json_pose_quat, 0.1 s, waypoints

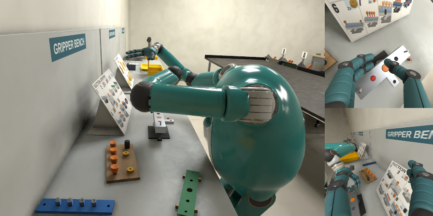R 523 -285 379, 24 96 -13, 97 -24 3, 126, tips 0 -75 146, 12 74 147, -12 74 147. L 408 -127 153, 42 -36 -83, -42 -89 17, 22, tips 0 20 146, 12 -19 147, -12 -19 147. Base. Camera 217 884 536, 13 -93 -35, -99 -16 5
{"right": {"position": [0.523, -0.285, 0.379], "rotation": [0.398, -0.584, -0.472, -0.528], "gripper": 0.126, "thumb": [0.000, -0.075, 0.146], "index": [0.012, 0.074, 0.147], "middle": [-0.012, 0.074, 0.147]}, "left": {"position": [0.408, -0.127, 0.153], "rotation": [0.143, 0.938, -0.188, 0.255], "gripper": 0.022, "thumb": [0.000, 0.020, 0.146], "index": [0.012, -0.019, 0.147], "middle": [-0.012, -0.019, 0.147]}, "base": [0.000, 0.000, 0.000]}

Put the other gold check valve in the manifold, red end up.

{"right": {"rotation": [0.396, -0.584, -0.473, -0.528]}, "left": {"position": [0.421, -0.134, 0.163], "rotation": [0.199, 0.914, -0.153, 0.320]}, "base": [-0.001, 0.000, 0.000]}
